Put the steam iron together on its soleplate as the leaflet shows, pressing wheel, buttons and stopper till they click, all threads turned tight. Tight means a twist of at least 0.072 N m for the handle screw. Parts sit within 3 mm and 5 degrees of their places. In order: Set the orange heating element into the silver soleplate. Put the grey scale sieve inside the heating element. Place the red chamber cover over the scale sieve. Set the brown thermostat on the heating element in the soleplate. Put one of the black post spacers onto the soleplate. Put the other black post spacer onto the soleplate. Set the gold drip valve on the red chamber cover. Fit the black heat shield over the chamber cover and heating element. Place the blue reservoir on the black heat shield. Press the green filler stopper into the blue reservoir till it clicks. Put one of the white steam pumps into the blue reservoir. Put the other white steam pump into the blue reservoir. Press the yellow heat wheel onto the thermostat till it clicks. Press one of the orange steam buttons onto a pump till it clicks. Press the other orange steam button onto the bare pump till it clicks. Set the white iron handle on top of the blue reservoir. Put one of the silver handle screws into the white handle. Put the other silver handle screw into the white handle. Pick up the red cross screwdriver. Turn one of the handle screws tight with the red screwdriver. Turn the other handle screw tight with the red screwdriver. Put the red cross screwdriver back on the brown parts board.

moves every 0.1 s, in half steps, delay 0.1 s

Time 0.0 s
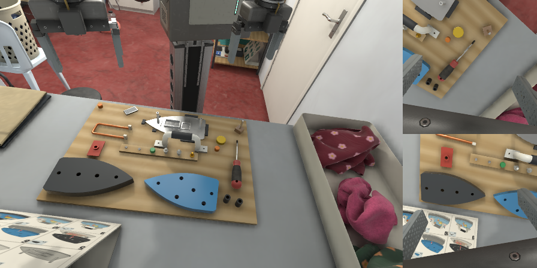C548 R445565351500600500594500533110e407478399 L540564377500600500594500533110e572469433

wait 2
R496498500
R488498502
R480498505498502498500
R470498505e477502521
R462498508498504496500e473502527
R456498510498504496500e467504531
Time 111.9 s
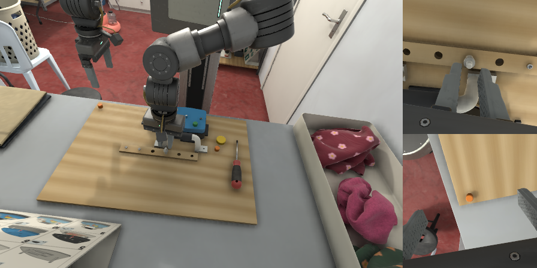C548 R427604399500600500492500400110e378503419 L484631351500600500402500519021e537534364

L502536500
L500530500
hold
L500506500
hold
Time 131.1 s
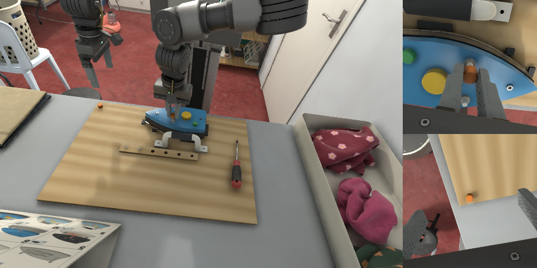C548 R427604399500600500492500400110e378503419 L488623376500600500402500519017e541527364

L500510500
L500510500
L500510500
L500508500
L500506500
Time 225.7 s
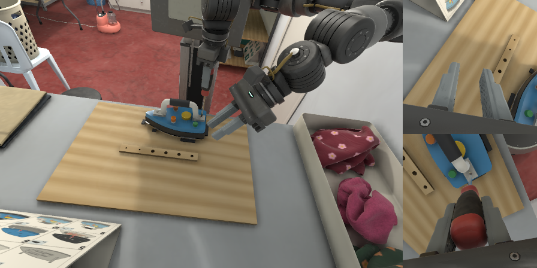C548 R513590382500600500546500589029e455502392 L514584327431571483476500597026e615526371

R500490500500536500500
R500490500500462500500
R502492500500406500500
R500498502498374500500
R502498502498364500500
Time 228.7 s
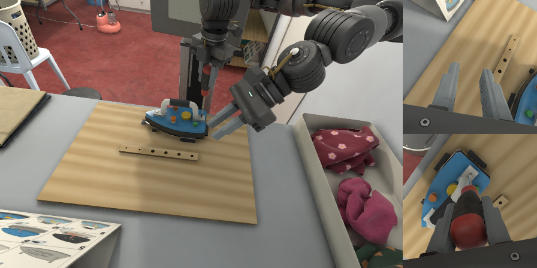C548 R513590382500600500577500436029e463484405 L514584327431571483476500597026e615526371

R500504502502632500500
R500504502502636500500
R500504502502638500500
R500504502500640500500
R500504502502640500500
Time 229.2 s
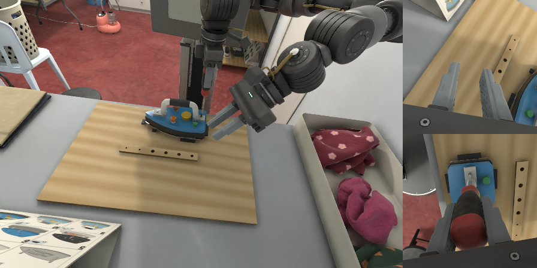C548 R513590382500600500494500400029e459490400 L514584327431571483476500597026e615526371

R500504502502638498500
R502504502502638498500
R502504502502638500500e491528482
R502504500502640500500
R502504500502640500500
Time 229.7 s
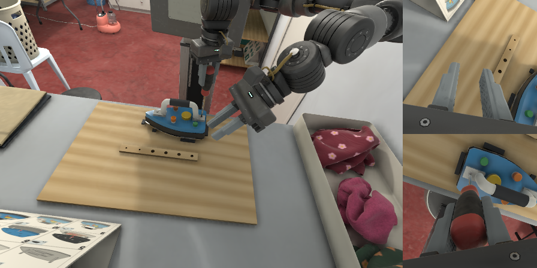C548 R513590382500600499413500451029e456497395 L514584327431571483476500597026e615526371

R502504500502640500500
R500504498500638498500e494524488
R500504498500638498500e496508496
R500504498500638498500
R500504498500640500500e500500500
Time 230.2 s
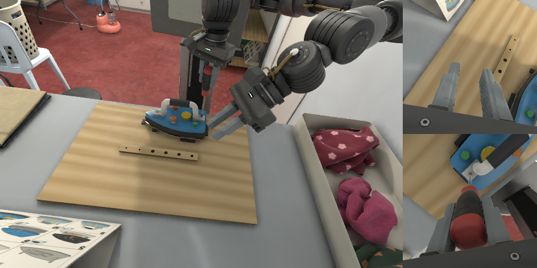C548 R513590382500600500424500565029e455502393 L514584327431571483476500597026e615526371

R500504498500640500500e500504498
R500504498500638500500e500494502
R498504498500638500500e498504498
R498504498500640500500e498498500
R498504500500632500500e496502498
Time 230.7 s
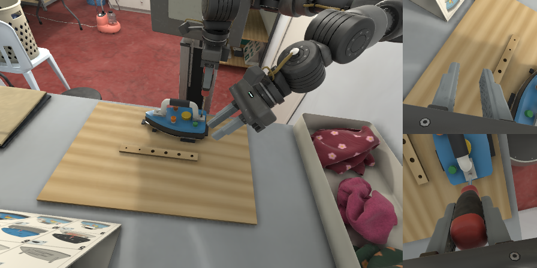C548 R513590382499600500525500597029e456502393 L514584327431571483476500597026e615526371

R498498500500590500500
R500492500500534500500
R500490500500462500500
R502492500500406500500e507474514
R502496502500374500500e506478512
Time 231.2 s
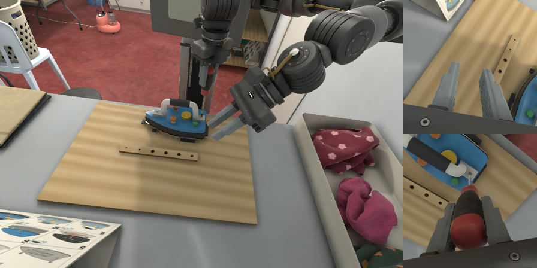C548 R513589382500600500574500567029e455501393 L514584327431571483476500597026e615526371

R502498502500364500500
R502500502500362498500
R500500500498364500500
R500498502498364500500e509470520
R500498504498364500500
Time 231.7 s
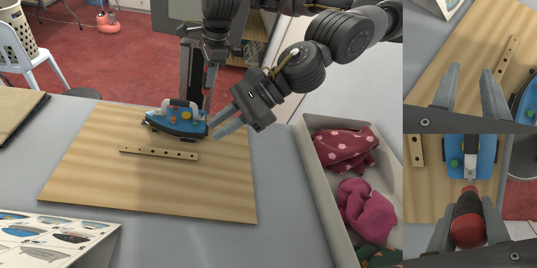C548 R514589382500600500482500598029e457496396 L514584327431571483476500597026e615526371

R500498504500364500500
R498500502500364500500e511472520
R498500500500364500500
R498500502500364500500
R500498502500364500500e515474523
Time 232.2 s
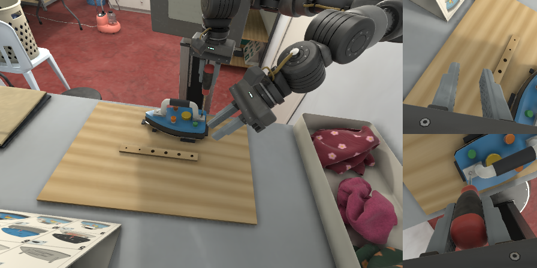C548 R514589382500600500404500527029e459489400 L514584327431571483476500597026e615526371

R498498502500362500500
R498498500500364500500
R498498500500366498500e508486512
R498500500500364498500e504490508
R496500500500364500500e498498500
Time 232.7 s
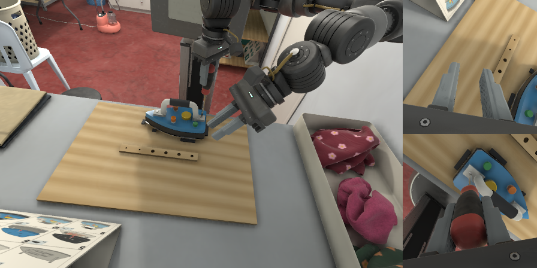C548 R513589382500600500442500419029e463484405 L514584327431571483476500597026e615526371

R498500500500364500500e500502500
R498498500500364500500e500502500
R500498498500364500500e502498504
R498500498500372500500e498504496
R500508500500412500500
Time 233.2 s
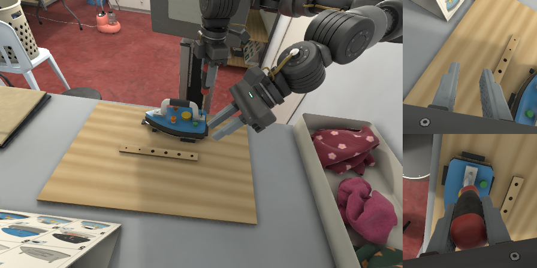C548 R513589382500600500536500407029e463484406 L514584327431571483476500597026e615526371

R500512500
R500512500500490500500
hold
hold
hold
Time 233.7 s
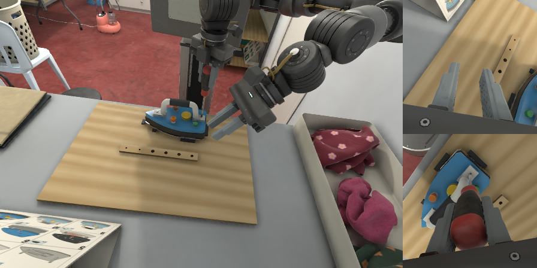C548 R513590382500600500577500436029e463485405 L514584327431571483476500597026e615526371

hold
R498504502500550500500
R500504502500600500500
R500504502502634500500
R500504502502638500500
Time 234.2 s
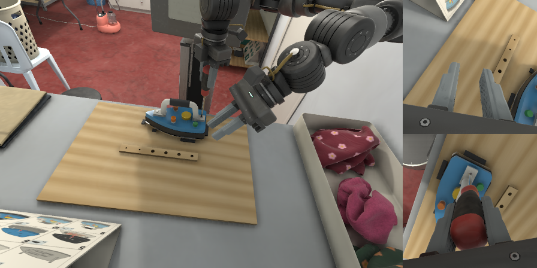C548 R513590382500600500547500412029e462486403 L514584327431571483476500597026e615526371

R500504502502640500500
R500504502500638500500
R500504502502638498500
R500504502502638498500
R502504500502640498500
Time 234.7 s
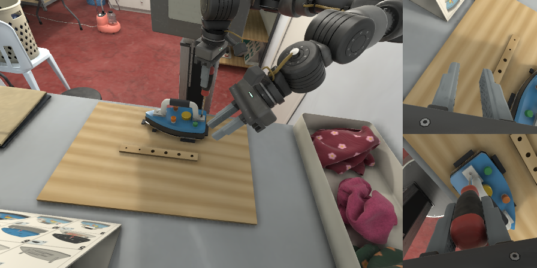C548 R513590382500600500442500418029e458493398 L514584327431571483476500597026e615526371

R502504500502640500500e493528482
R502504500502640500500
R502504500502640500500
R502504500500638500500
R500504500500638498500e494524488
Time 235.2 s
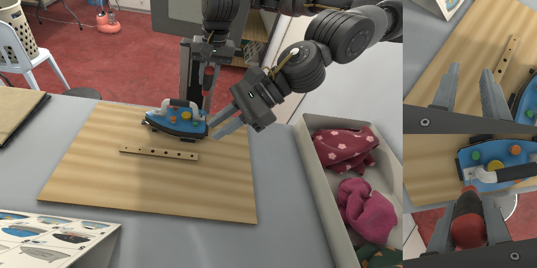C548 R514590382499600500401500516029e456499394 L514584327431571483476500597026e615526371

R500504498500640498500e496508496
R500504498502640498500e496504498
R500504498500638500500e500500500
R500504498500638500500e498506496
R500504498500638500500e500500500
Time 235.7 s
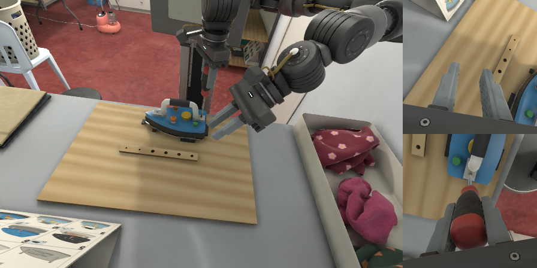C548 R513590382500600500470500596029e455502393 L514584327431571483476500597026e615526371

R498504498500638498500e496506496
R498504500500640500500e498500500
R498504500500632500500e496502498
R498498500500590500500
R500492500500536500500
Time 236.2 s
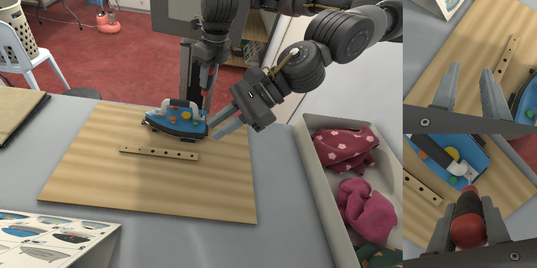C548 R513590382500600500570500572029e455502392 L514584327431571483476500597026e615526371

R500490500500464500500
R502492500500406500500e507474514
R502496502500372500500e506478512
R502498502500364500500
R502498502500364500500
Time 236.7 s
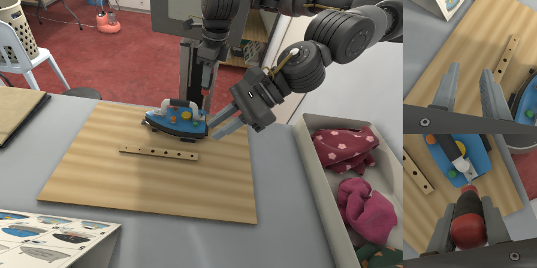C548 R513589382500600500526500597029e456499394 L514584327431571483476500597026e615526371

R500500500498364500500
R500500502500364498500e511470520
R500500504500364498500
R500498502500362500500
R500498502498364500500
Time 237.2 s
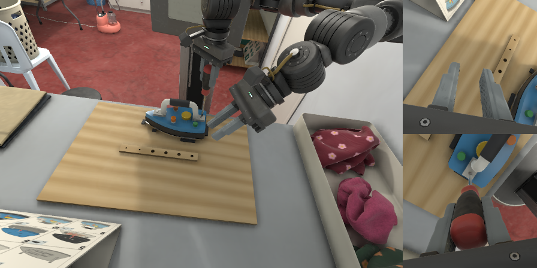C548 R514589382500600500425500566029e458493398 L514584327431571483476500597026e615526371

R498498502500364500500
R498500502500364500500e513472521
R498498502500364500500
R498498502500364500500
R498498502500364498500e515476523
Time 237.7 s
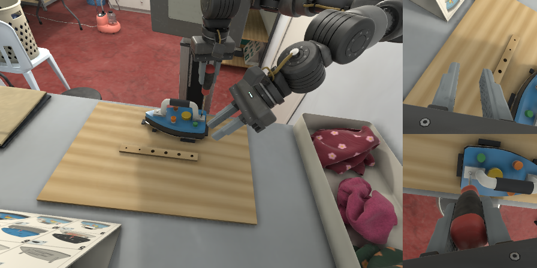C548 R513589382500600500404500472029e461487402 L514584327431571483476500597026e615526371

R498500500500364498500e509486514
R498500500500364498500e504492508
R498500500500364500500e498500498
R498500498500364500500e500502498
R498500500500364500500e500502500
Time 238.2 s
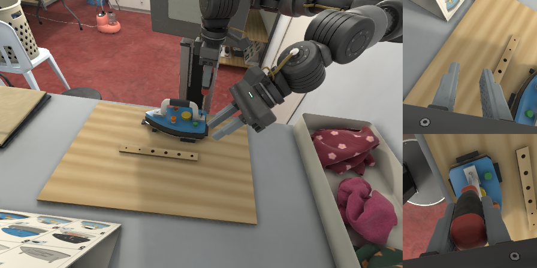C548 R513589382500600500493500400029e463484405 L514584327431571483476500597026e615526371

R498498498500364500500e502498504
R498500498500370500500e498504496
R500506500500412500500
R500512500500460500500
R500510500
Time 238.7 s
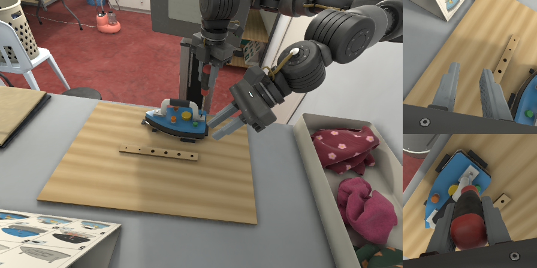C548 R513589382500600500574501433029e463485405 L514584327431571483476500597026e615526371

hold
hold
R498504502500540500500
R498504502500578500500
R500504502502604500500
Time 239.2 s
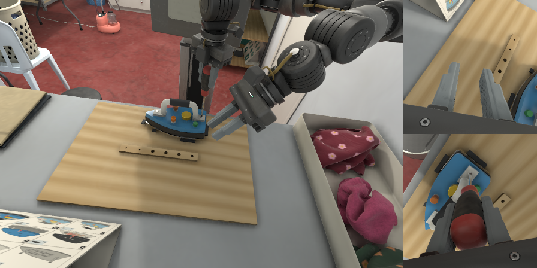C548 R513590382500600500567500426029e463485404 L514584327431571483476500597026e615526371

R500504502502608500500
R500504502502608500500
R500504502502610500500
R500504502502610500500
R500504502502608500500
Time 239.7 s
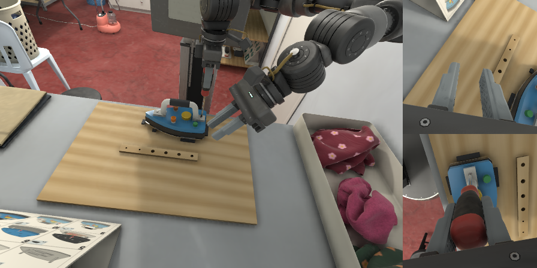C548 R513590382500600500496500400029e459490400 L514584327431571483476500597026e615526371

R500504502502608500500
R500504502502608500500
R500504502502610500500
R502504502502606500500e493522486
R500504502502584500500
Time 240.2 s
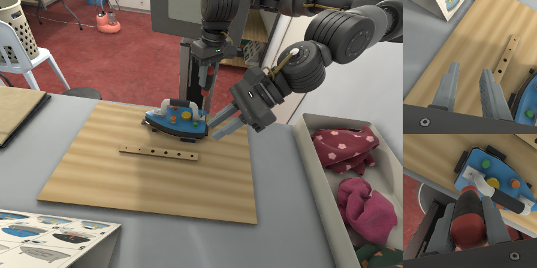C548 R513590382500600500416500446029e457496396 L514584327431571483476500597026e615526371

R500504500502558500500
R500504502502544498500
R500504500502538500500
R500504502502538500500
R502504500502538500500
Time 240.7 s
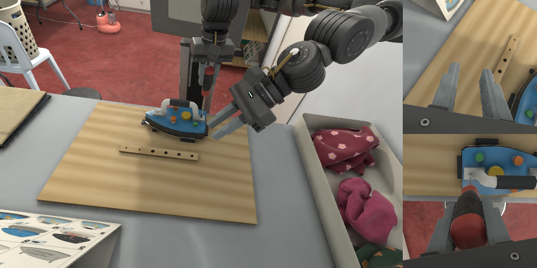C548 R513590382500600500401500486029e456498394 L514584327431571483476500597026e615526371

R500504502500538500500
R500504502500538498500
R500504502500538498500
R500504500502538498500
R500500500500496500500
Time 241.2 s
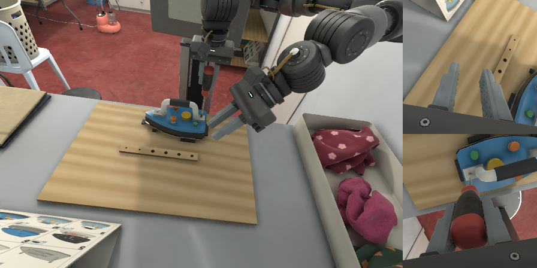C548 R513590382500600499401500512029e456500393 L514584327431571483476500597026e615526371

hold
hold
hold
hold
R500490500502500500500
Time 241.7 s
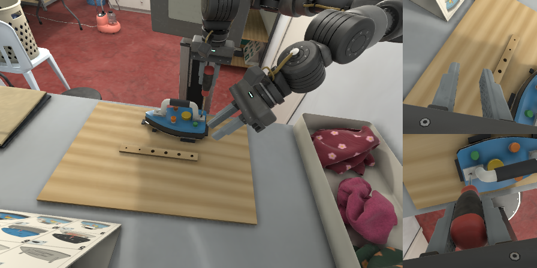C548 R513590382500600499401500510029e456500393 L514584327431571483476500597026e615526371

R500476500
R500454500
R496440498500498498500
R483436485499494486500
R463444467499488474500 L498500504
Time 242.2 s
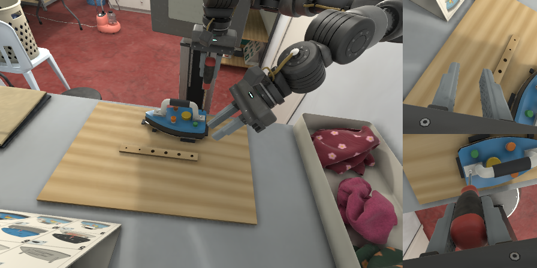C548 R513581382501600500400501509029e455496395 L514584327431571483476500597026e615526371

R440468446498482458500 L491500518
R423490431500476446500 L480500541
R415504425502472440500 L469498571
R415504427504472440500e332584511 L462496592
R421502433506474444500 L460496608
